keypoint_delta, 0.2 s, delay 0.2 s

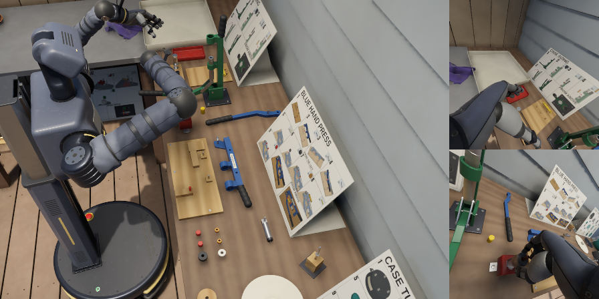R -151 1064 1154, 0 100 0, 95 0 -31, 15, tips 15 26 125, 15 69 125, 6 43 74, -10 40 66, -21 39 60. L -266 913 1444, 77 61 -17, -12 -13 -98, 96, tips 15 12 123, 21 -106 124, 4 -106 125, -13 -107 122, -28 -104 102. Base. Camera 1172, 1 75 66, 100 -1 0

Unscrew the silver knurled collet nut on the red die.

R500499499514501494486501511t501515496i501487496m500500496r500500497l501500497 L500500500 B500500500
